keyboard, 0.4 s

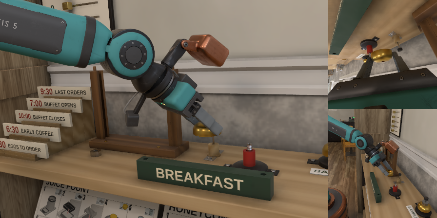R 75 173 669, 64 70 32, -44 -1 90, 57. Camera 1129, -1 20 98, 100 7 0

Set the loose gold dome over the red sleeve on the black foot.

> d50 f24 s14 e2 x10
